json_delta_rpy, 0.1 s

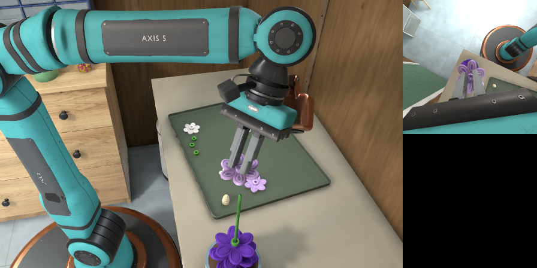R 350 -289 325, -37 -20 -91, -46 89 -1, 14. Camera 129 -660 785, 28 68 -67, 93 -38 -1

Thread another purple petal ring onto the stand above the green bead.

{"arm": {"position": {"x": -4.5, "y": -10.5, "z": -1.9}}}
